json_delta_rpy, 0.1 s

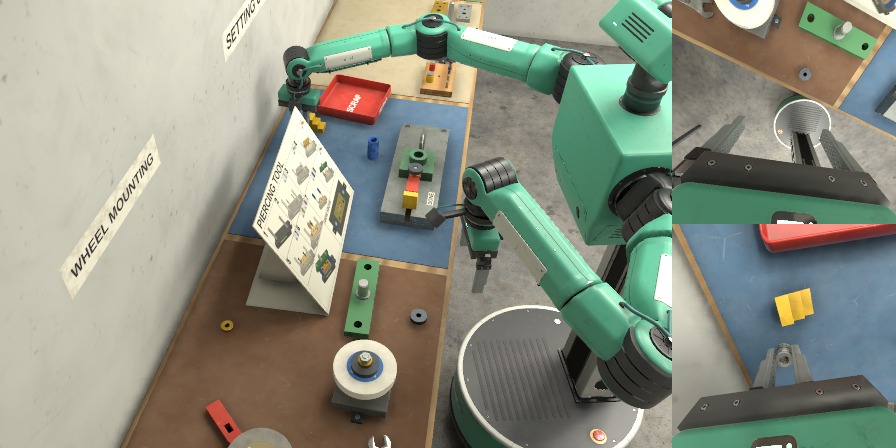R 759 -464 929, -1 -1 -100, -94 34 0, 22. L 427 262 1125, 0 0 -100, 0 -100 0, 110. Base. Camera 726 1078 2056, -3 -71 -71, -100 5 0

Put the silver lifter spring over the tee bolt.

{"right": {"position": {"x": -12.6, "y": 4.4, "z": 22.7}, "grip": 0.00}}
